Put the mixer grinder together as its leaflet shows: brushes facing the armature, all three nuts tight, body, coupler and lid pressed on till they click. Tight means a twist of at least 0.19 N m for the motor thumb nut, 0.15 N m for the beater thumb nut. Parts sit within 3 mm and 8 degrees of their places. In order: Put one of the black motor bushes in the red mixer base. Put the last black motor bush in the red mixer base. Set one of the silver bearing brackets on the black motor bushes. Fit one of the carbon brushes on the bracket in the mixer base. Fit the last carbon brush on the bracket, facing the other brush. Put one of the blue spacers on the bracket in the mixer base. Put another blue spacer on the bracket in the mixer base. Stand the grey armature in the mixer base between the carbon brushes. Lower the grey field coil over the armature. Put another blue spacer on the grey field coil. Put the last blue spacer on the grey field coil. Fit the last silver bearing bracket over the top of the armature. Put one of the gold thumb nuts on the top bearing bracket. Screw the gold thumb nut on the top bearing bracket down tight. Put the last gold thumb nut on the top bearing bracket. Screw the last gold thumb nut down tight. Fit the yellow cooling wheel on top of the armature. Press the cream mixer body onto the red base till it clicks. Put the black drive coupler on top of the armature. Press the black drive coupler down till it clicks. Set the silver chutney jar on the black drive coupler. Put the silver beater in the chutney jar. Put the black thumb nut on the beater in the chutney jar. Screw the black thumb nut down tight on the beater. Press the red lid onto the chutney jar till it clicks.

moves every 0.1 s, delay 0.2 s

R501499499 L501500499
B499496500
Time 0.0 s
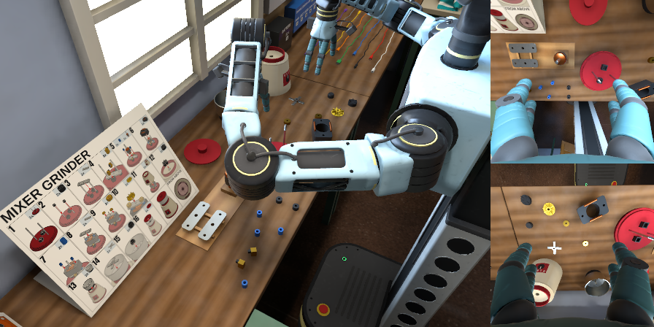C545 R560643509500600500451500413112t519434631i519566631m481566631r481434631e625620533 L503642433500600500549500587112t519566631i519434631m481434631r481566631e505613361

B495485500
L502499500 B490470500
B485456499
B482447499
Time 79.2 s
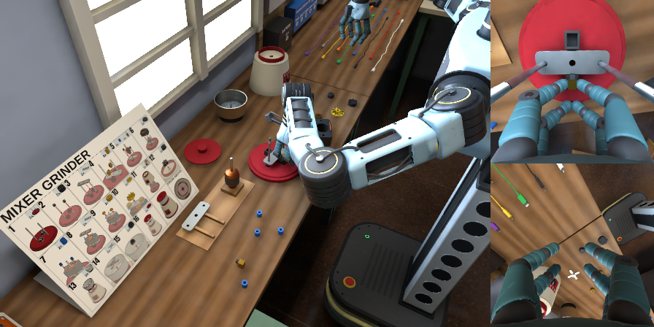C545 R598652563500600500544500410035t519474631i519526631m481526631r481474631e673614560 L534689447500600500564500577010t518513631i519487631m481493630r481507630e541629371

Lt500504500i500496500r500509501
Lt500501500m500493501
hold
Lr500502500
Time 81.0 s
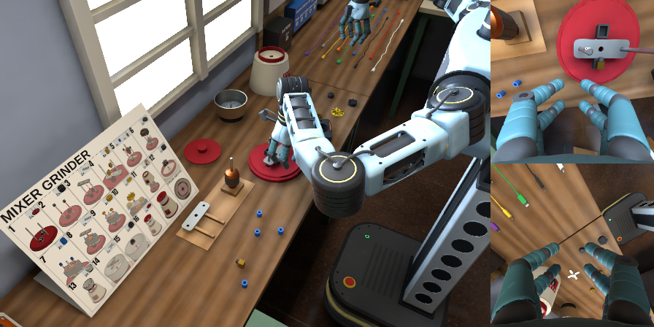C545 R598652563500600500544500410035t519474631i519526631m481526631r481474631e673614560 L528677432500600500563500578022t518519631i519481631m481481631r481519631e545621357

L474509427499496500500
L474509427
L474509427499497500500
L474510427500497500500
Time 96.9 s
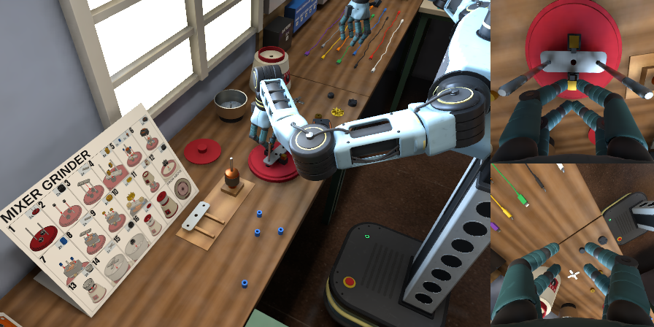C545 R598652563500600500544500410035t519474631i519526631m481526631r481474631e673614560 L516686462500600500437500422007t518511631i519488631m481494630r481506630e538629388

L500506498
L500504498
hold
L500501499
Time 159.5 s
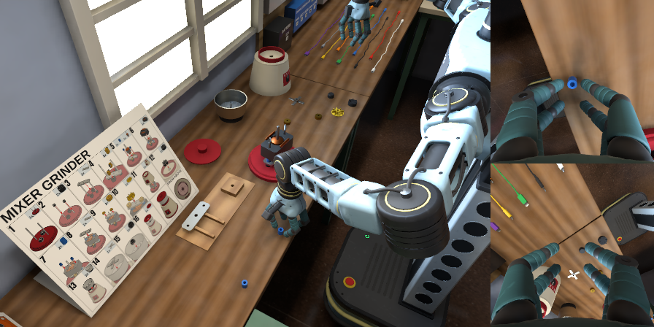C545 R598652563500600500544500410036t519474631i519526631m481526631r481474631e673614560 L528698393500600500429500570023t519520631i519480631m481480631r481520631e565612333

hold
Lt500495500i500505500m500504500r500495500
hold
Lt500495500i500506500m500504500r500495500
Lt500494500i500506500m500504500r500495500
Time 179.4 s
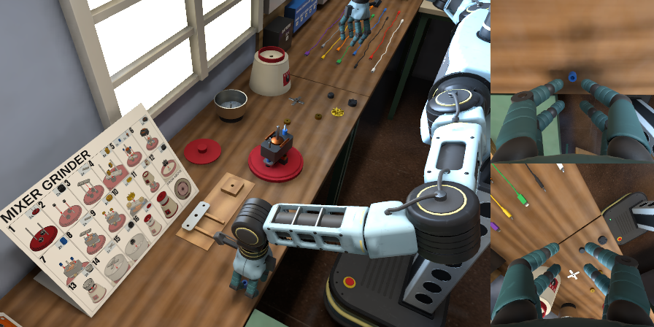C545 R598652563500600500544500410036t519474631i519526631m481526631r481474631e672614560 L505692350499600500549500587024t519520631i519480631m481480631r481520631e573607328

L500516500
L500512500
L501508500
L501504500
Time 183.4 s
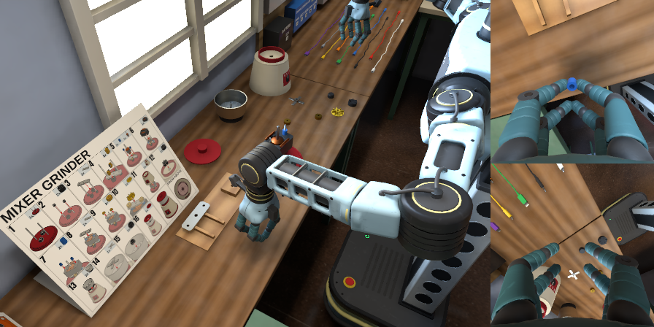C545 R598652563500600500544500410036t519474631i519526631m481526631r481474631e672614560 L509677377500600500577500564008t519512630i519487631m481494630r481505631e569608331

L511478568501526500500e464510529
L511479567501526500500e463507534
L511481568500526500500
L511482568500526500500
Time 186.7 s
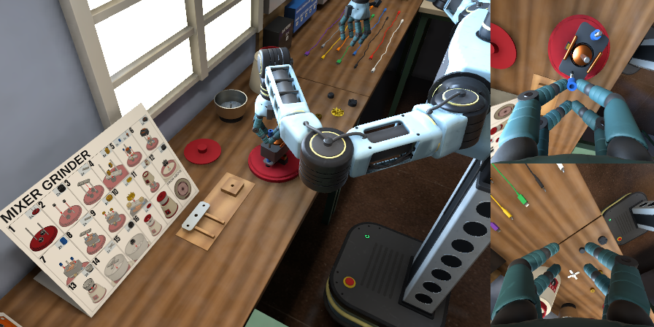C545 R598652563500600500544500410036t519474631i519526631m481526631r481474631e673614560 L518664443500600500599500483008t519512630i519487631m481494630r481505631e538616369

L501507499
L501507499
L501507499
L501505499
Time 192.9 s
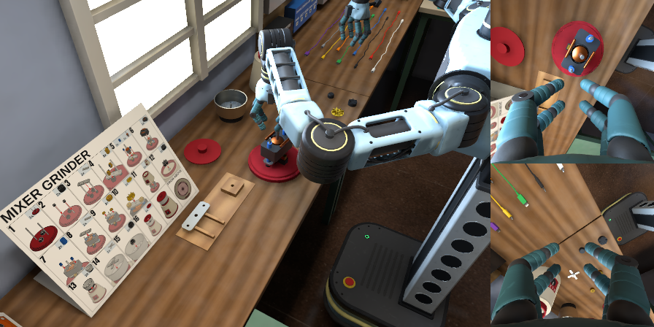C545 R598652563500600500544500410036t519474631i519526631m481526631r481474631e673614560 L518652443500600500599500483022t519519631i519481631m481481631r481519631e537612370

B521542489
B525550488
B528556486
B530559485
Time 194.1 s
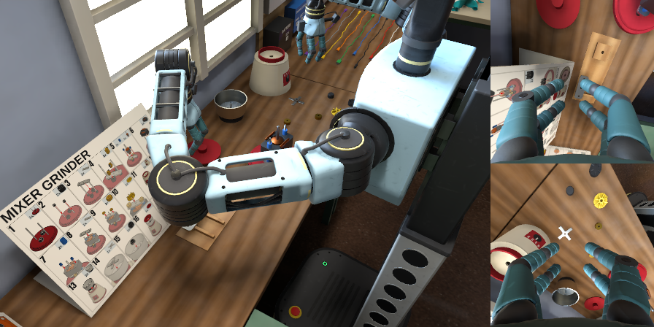C545 R554652532500600500534500406036t519474631i519526631m481526631r481474631e631614523 L463653421501600500596499473022t519519631i519481631m481481631r481519631e477612348

hold
hold
hold
hold
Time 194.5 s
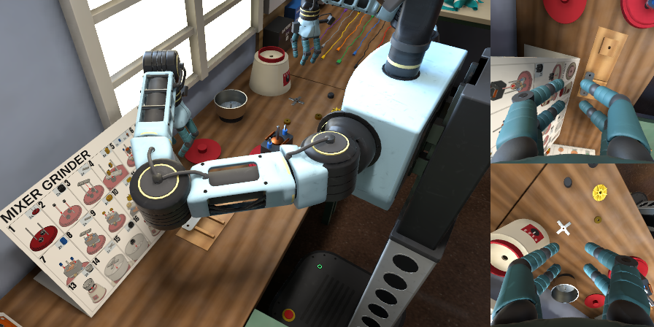C545 R551652530500600500534500406036t519474631i519526631m481526631r481474631e626613520 L459652420500600500596500472022t519519631i519481631m481481631r481519631e470612346

hold
hold
hold
hold
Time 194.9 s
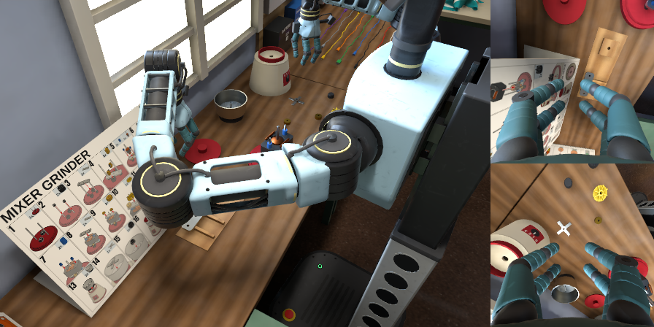C545 R551652531500600500534500406036t519474631i519526631m481526631r481474631e626614520 L459652421500600500596500472022t519519631i519481631m481481631r481519631e470612346

L501498499
L501498498
L503501495500502500500
L506508492500503500500t500506500i500494500m500493500r500507500
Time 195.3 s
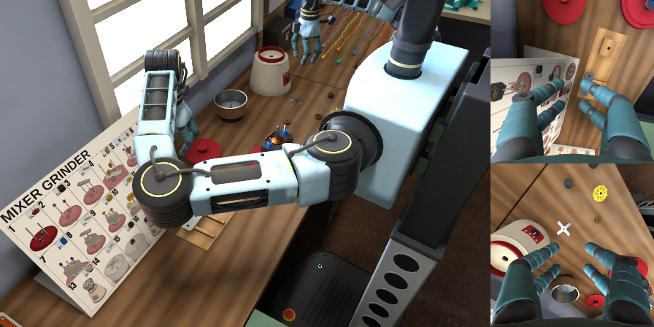C545 R552652531500600500534500406036t519474631i519526631m481526631r481474631e626614520 L460652421500600500596500472022t519519631i519481631m481481631r481519631e470612346

L510520487500505500500t500508500i500493500m500492500r500508500
L513533482500507500500
L516545478500508500500i500496500
L518554475500509500500
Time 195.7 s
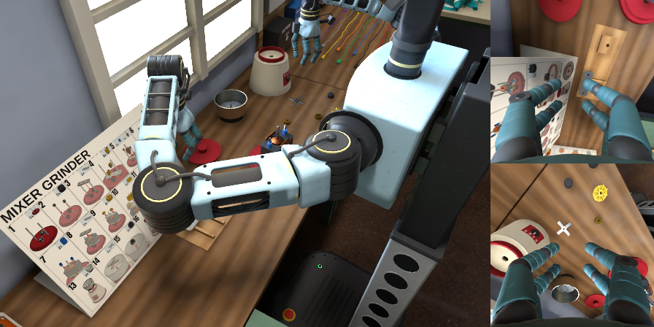C545 R552652531500600500534500406036t519474631i519526631m481526631r481474631e626614520 L461655418500600500595500469033t519525631i519476631m481476631r481525631e471612344

L519558474500509500500
L519558475500509500500
L517553478500509500500
L514545483500507500500
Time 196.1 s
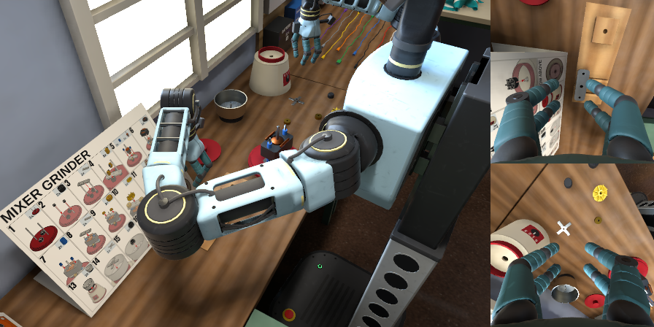C545 R552652531500600500534500406036t519474631i519526631m481526631r481474631e626614520 L467672411500600500592500460037t519527631i519473631m481473631r481527631e473617336

L510534488500505500500
L506523492
hold
L502505498
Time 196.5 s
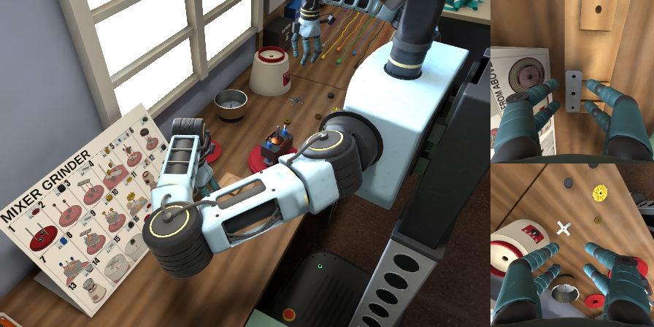C545 R552652531500600500534500406036t519474631i519526631m481526631r481474631e626614520 L471686406500600500588500453037t519527631i519473631m481473631r481527631e476621330

hold
L501500499
hold
hold
L500502499
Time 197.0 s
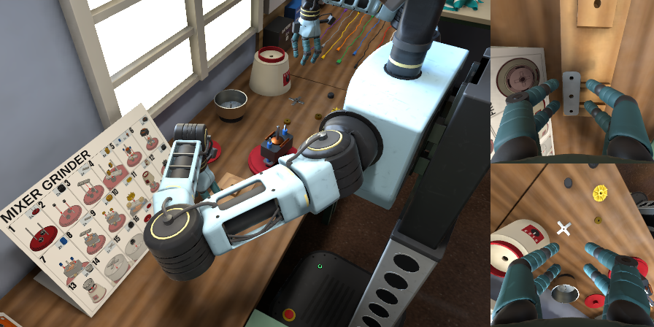C545 R552652531500600500534500406036t519474631i519526631m481526631r481474631e626614520 L471689405500600500588500453037t519527631i519473631m481473631r481527631e477622330

L500505499
L501510499500501500500
L501515499
L501518499
L501518499
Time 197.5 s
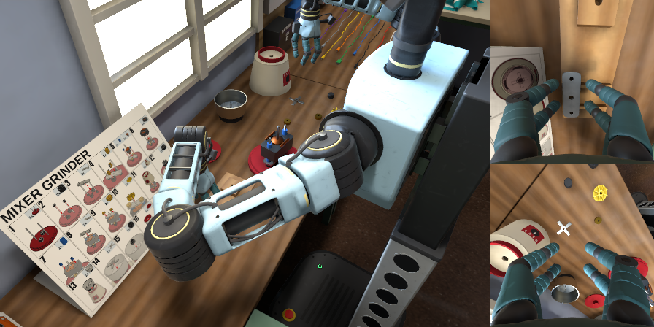C545 R552652531500600500534500406036t519474631i519526631m481526631r481474631e626614520 L471691405500600500588500452037t519527631i519473631m481473631r481527631e477622330

L500513499
L500509500
hold
hold
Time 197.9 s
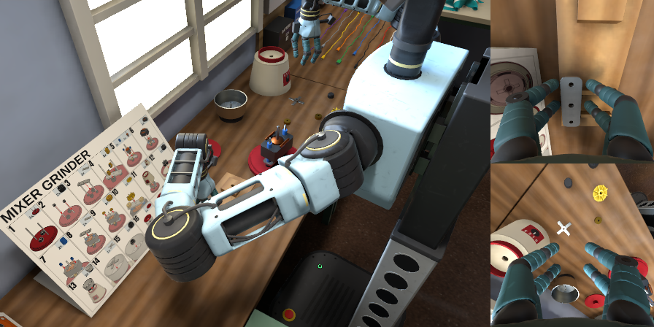C545 R552652531500600500534500406036t519474631i519526631m481526631r481474631e626614520 L471696405500600500588500452037t519527631i519473631m481473631r481527631e477624331

hold
Lt500495500i500505500m500504500r500495500
hold
Li500505500m500504500r500495500
Lt500495500i500505500m500504500r500495500
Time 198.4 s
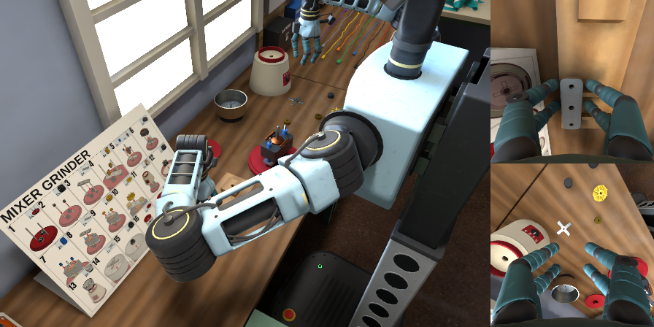C545 R552652531500600500534500406036t519474631i519526631m481526631r481474631e626614520 L471697405500600500588500452036t519526631i519474631m481474631r481526631e477624331

Lt500501500i500501500m500499500r500495500
Lt500494498i500511497m500510498r500490497
Lt500487495i500522491m500521492r500480492
Lt500480492i500530486m500530487r500472487
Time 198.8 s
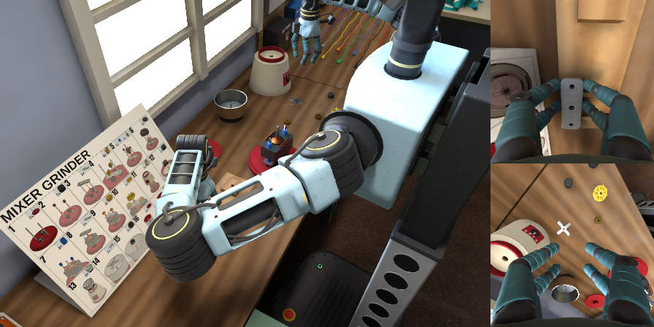C545 R552652531500600500534500406036t519474631i519526631m481526631r481474631e626614520 L471697405500600500588500452030t519523631i519477632m481476631r481522631e477624331

hold
Lt500482493m500528488
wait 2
L500498499
L501494499
L502487500
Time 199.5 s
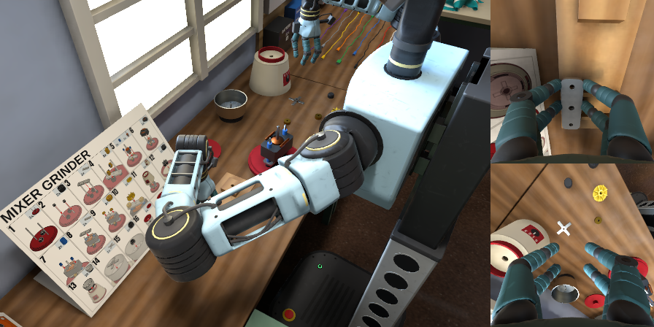C545 R552652531500600500534500406036t519474631i519526631m481526631r481474631e626614520 L471697405500600500588500452026t519521630i519479631m481478630r481520631e477624331

L505480503
L511472509500501500500
L519467517500502500500
L529464526500503499500e489494524
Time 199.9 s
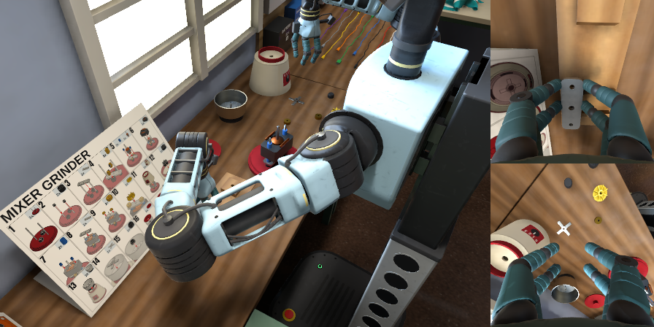C545 R551652531500600500534500406036t519474631i519526631m481526631r481474631e626614520 L472694405500600500588500452026t519521630i519479631m481478630r481520631e477624331

L537464534500504499500
L543464539500504499500
L547465542500505500500
L549466543500505500500
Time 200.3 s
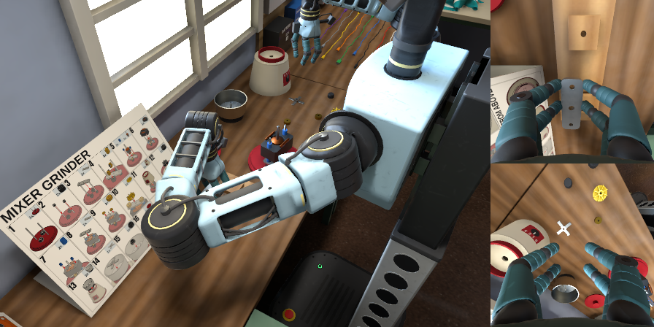C545 R552652531500600500534500406036t519474631i519526631m481526631r481474631e626614520 L479683413500600500586500450026t519521630i519479631m481478630r481520631e474622336

L549467544500505500500
L549467544500505500500
L549468544500505499500
L550468544501505499500
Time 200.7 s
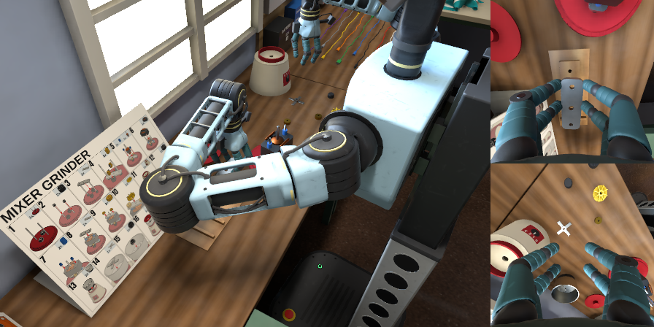C545 R552652531500600500534500406036t519474631i519526631m481526631r481474631e626614520 L494672426500600500584500445026t519521630i519479631m481478630r481520631e470622354

L550470544501504499500
L551474543501504500500e516478563
L550480543501505500500e521476561
L545487539
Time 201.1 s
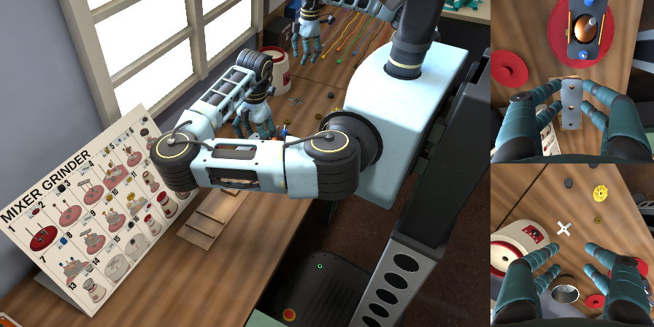C545 R552652531500600500534500406036t519474631i519526631m481526631r481474631e626614520 L509662441500600499581499441026t519521630i519479631m481478630r481520631e472619375

L539494534501504500500
L528499524
L518502515501502499500
L509502507
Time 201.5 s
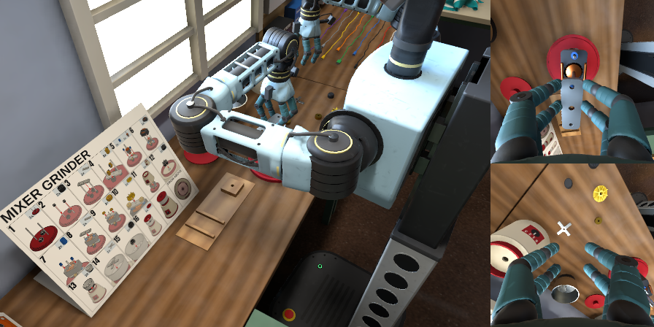C545 R552652531500600500534500406036t519474631i519526631m481526631r481474631e626614520 L524657454500600499578500437026t519521630i519479631m481478630r481520631e479613394

hold
hold
L501500499501500500500t500483494r500473487
hold
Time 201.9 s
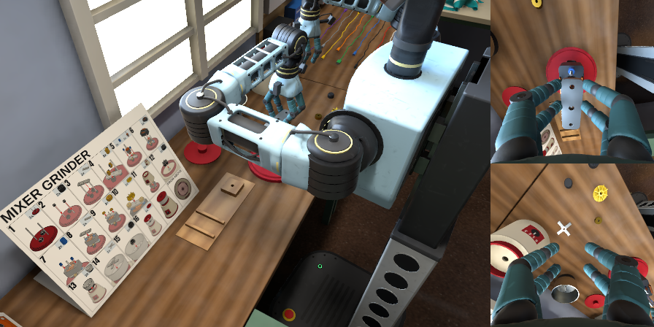C545 R552652531500600500534500406036t519474631i519526631m481526631r481474631e626614520 L529658458501600499577499436026t519521630i519479631m481478630r481520631e482613398

hold
L500500499
L500501499501500501500
L500502499
L500504499
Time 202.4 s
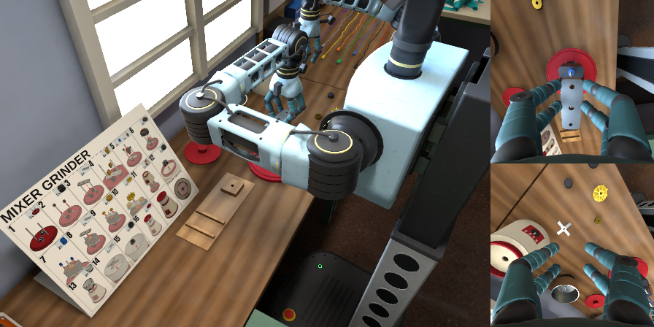C545 R552652531500600500534500406036t519474631i519526631m481526631r481474631e626614520 L529658459501600500577500436026t519521630i519479631m481478630r481520631e482613398

L500506499500499500500
L500507499
L501507499500498500500
L501506499
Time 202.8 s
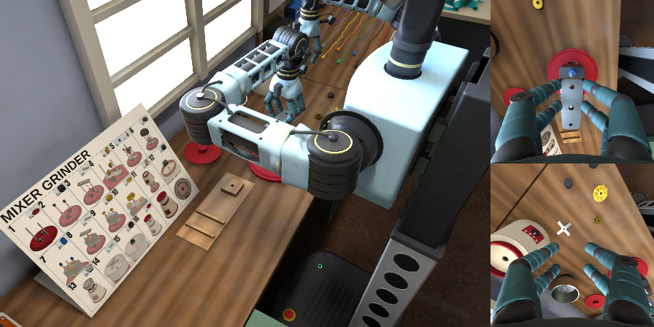C545 R552652531500600500534500406036t519474631i519526631m481526631r481474631e626614520 L529659459500600501577501436026t519521630i519479631m481478630r481520631e482613398

L501506499
L500506499
L500507499
L500507499
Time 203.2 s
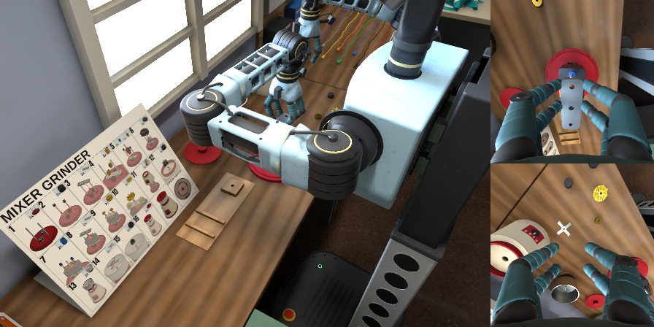C545 R552652531500600500534500406036t519474631i519526631m481526631r481474631e626614520 L529662459500600501578501438026t519521630i519479631m481478630r481520631e482614398

L500507499
L500507498
L500507498
L500507498
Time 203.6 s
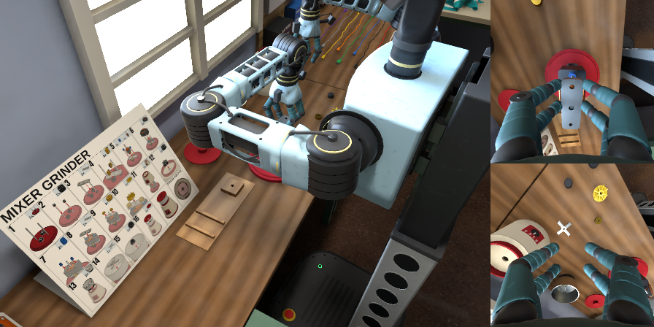C545 R552652531500600500534500406036t519474631i519526631m481526631r481474631e626614520 L529664459500600501578501438026t519521630i519479631m481478630r481520631e482615398

L500506499
L500506499
L500507499
L500507498
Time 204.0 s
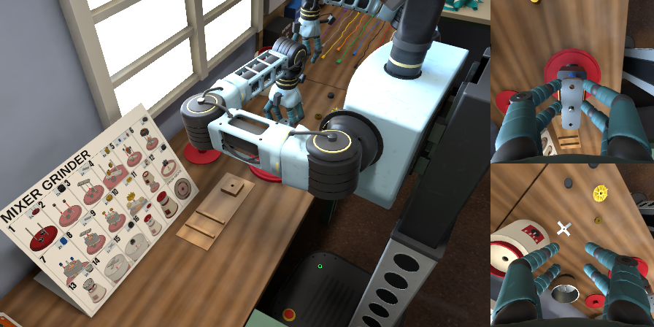C545 R552652531500600500534500406036t519474631i519526631m481526631r481474631e626614520 L529666459500600501578501438026t519521630i519479631m481478630r481520631e482616398

L500506498
L500505499
L500503499
hold
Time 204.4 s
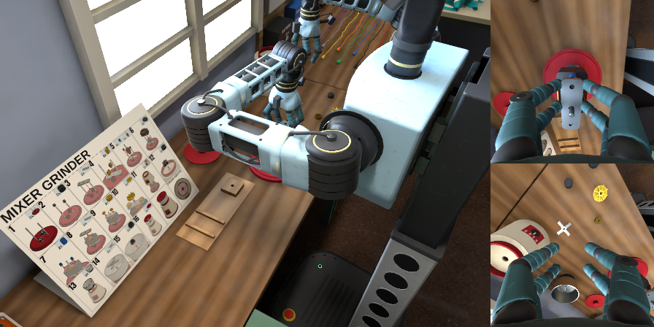C545 R552652531500600500534500406036t519474631i519526631m481526631r481474631e626614520 L529669459500600501578501438026t519521630i519479631m481478631r481520631e482617398

hold
hold
L500501498
L500502498
L500505498
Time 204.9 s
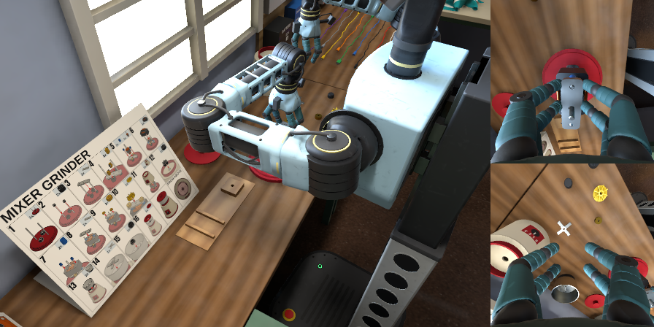C545 R552652531500600500534500406036t519474631i519526631m481526631r481474631e626614520 L529670459500600501578501438026t519521630i519479631m481478630r481520631e482618398

L501506498
L501506498
L501505498
hold
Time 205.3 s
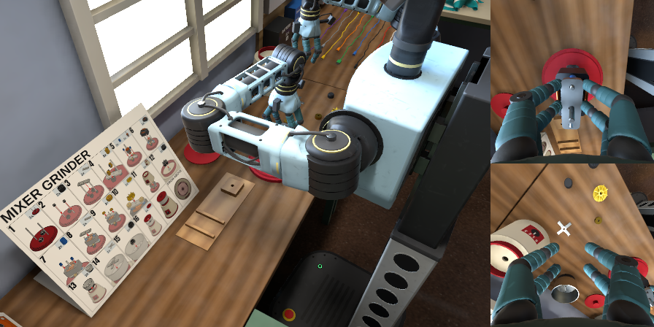C545 R552652531500600500534500406036t519474631i519526631m481526631r481474631e626614520 L529671459500600501578501438026t519521630i519479631m481478631r481520631e482618398

Lt500488496i500522491m500522491r500479491
L500500499t500496499i500508498m500508498r500493498
Lt500501500i500499500m500499500r500501500
Lt500503500i500497500m500497500r500503500
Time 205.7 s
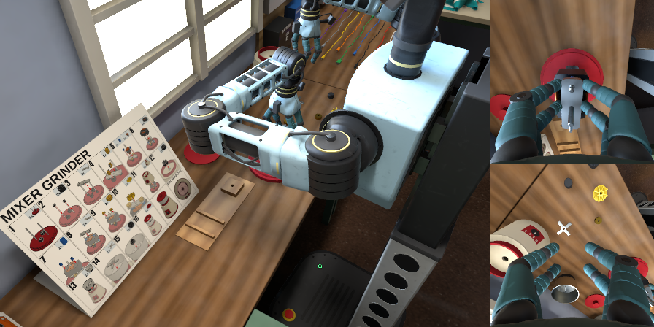C545 R552652531500600500534500406036t519474631i519526631m481526631r481474631e626614520 L529672459500600501578501438026t519521630i519479631m481478630r481520631e482619398

Lt500504500i500496500m500495500r500504500
hold
Li500497500m500498500r500504500
Lt500501500i500497500m500499500
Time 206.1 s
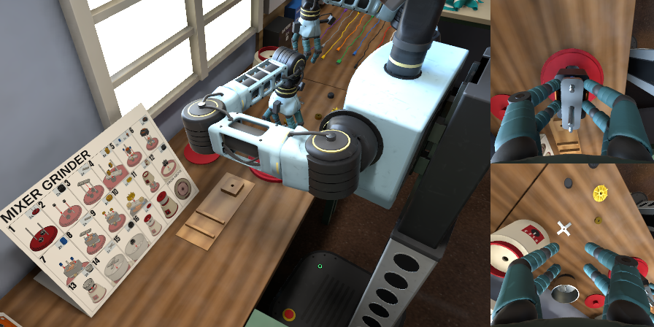C545 R552652531500600500534500406036t519474631i519526631m481526631r481474631e626614520 L529672459500600501578501438032t519524630i519476631m481475631r481523631e482619398

Lt500502501
Lm500499500
Lr500501500
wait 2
R500497498 L500496499499500499500
R499496497501499500500 L500492498
R497498493501496500500 L497483495499498499500
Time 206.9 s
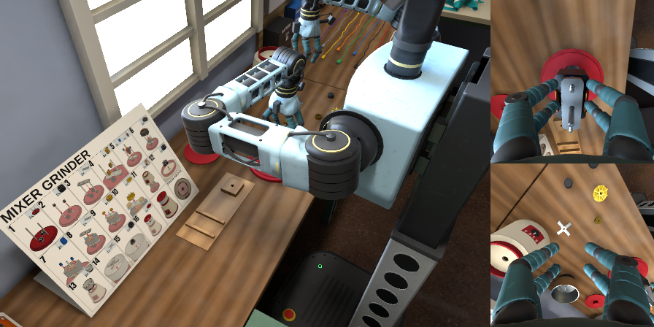C545 R552652531500600500534500406036t519474631i519526631m481526631r481474631e626614520 L529672459500600501578501438039t519528631i519472631m481472631r481528631e482619398

R495503488500493500500 L492476491500496500500t500502500i500498500m500498500r500502500
R491513480500488500500 L483468484500492500500
R487523474500483500500 L474465476500488500500r500502500
R484533468500479500500 L464468467500483500500
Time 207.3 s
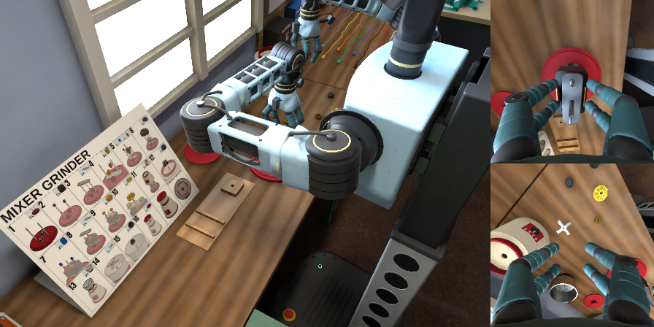C545 R551652530500600500537500407036t519474631i519526631m481526631r481474631e625614520 L528668458501600500579499439040t519528631i519472631m481472631r481528631e481617397

R483540465500477500500 L457475460499479500500
R482545463500476500500 L452482455499476500500
R482548463500476500500 L450488453499475500500
R482550463500476501500 L449492452499474500500
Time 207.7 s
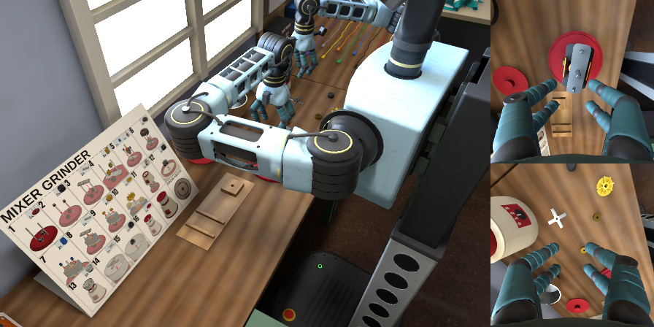C545 R546661521500600500555500416036t519474631i519526631m481526631r481474631e622617520 L518658449501600501588500452043t519530631i519470631m481471631r481530631e475613386

R483551464500476501500 L449494452499474501500
R485549466500477501500 L449495452499474501500
R487543471500480500500 L448495452499474501500
R490533478500485500500 L448495451498474500500
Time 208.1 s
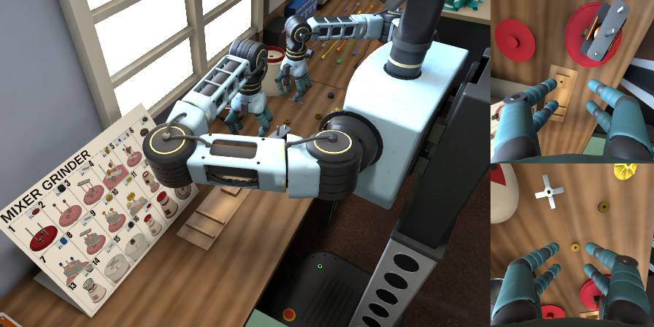C545 R540677510500600500575500434036t519474631i519526631m481526631r481474631e616624520 L502655435501600501598499478043t519530631i519470631m481471631r481530631e470612366

R493523484500490501500 L448495451498474500500
R497513491 L448495451499474500500
R499506495500497501500 L448496452499474501500
L448496452499474501500
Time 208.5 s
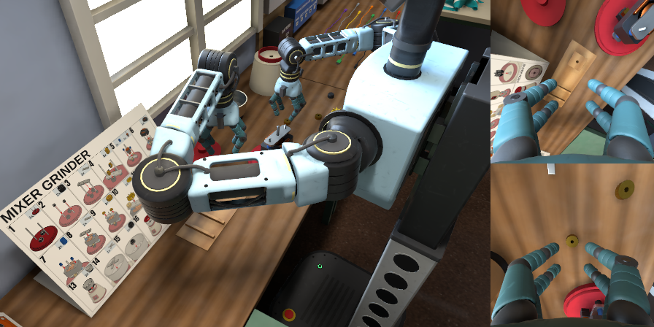C545 R537689502501600500586499449036t519474631i519526631m481526631r481474631e611630519 L486653420501600500600499506043t519530631i519470631m481471631r481530631e470612346

L449497452499474501500
L449498452499474500500
L449499453499474501500
L453500456499476501500
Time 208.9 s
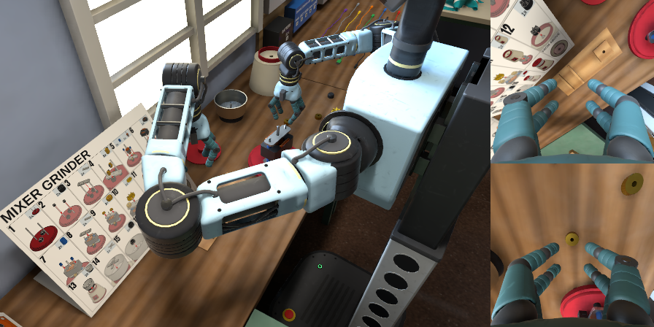C545 R536691501500600500587500451036t519474631i519526631m481526631r481474631e610630519 L469652405501600500594499534043t519530631i519470631m481471631r481530631e475611330

L459501461499479501500
L469501470499484501500
L478501479499489501500
L488500488
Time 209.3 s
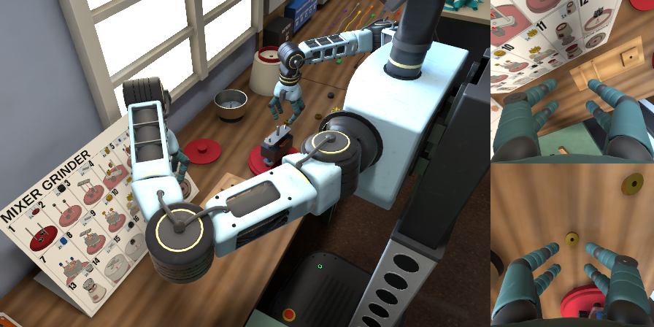C545 R536691501500600500587500451036t519474631i519526631m481526631r481474631e610630519 L454652392501600500582499557043t519530631i519470631m481471631r481530631e480610321

hold
L499499497500499500500
L500499499
hold
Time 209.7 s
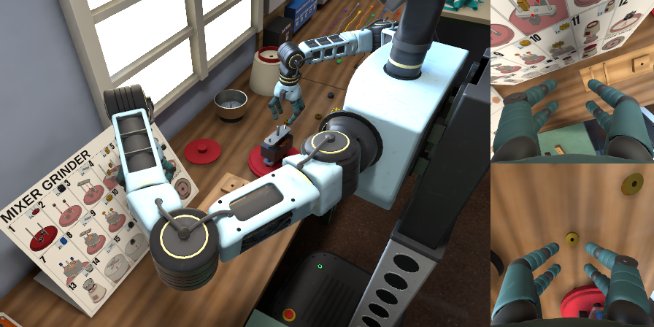C545 R536691501500600500587500451036t519474631i519526631m481526631r481474631e610630519 L448652386501600500576500565043t519530631i519470631m481471631r481530631e481610319

hold
R501502500
R501505500
R501510500
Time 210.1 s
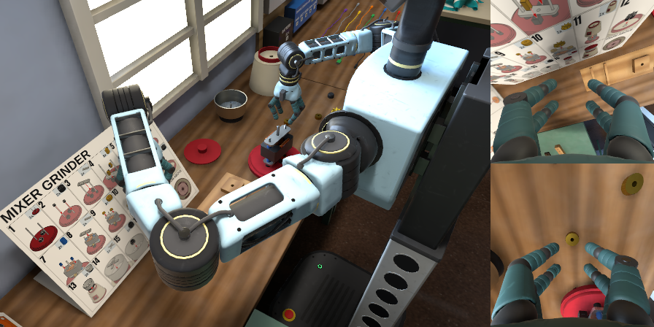C545 R536691501500600500587500451036t519474631i519526631m481526631r481474631e610630519 L448652386501600500576500565043t519530631i519470631m481471631r481530631e481610319

R502514500
R502517500
R502518500
R501514500
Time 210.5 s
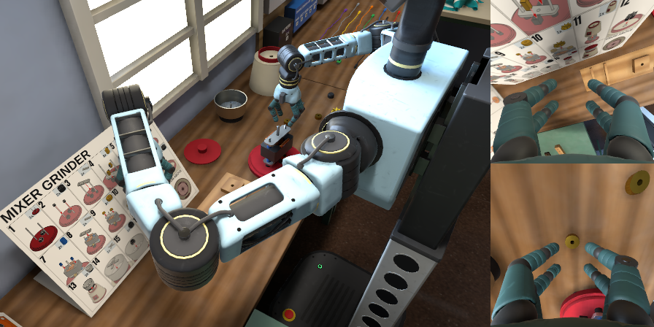C545 R536694501500600500587500451036t519474631i519526631m481526631r481474631e610631519 L448652386501600500576500565043t519530631i519470631m481471631r481530631e481610319

R501509500
R501504499500500500500
R501502500
hold
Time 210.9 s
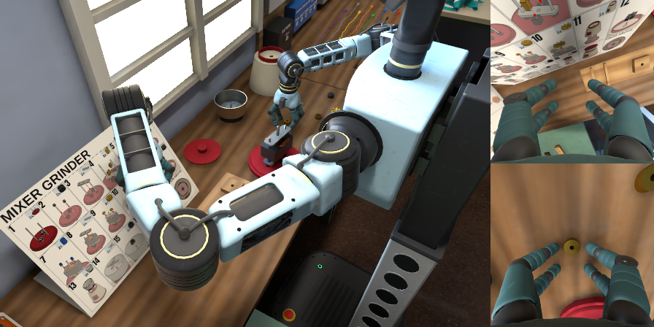C545 R536698501500600500587500451036t519474631i519526631m481526631r481474631e610633518 L448652386501600500576500565043t519530631i519470631m481471631r481530631e481610319

Rt500511500i500489500m500489500r500512500
Rt500503499i500495499m500495499r500505499
Rt500507498i500488497m500488497r500512497
Rt500511496i500483494m500483494r500517494
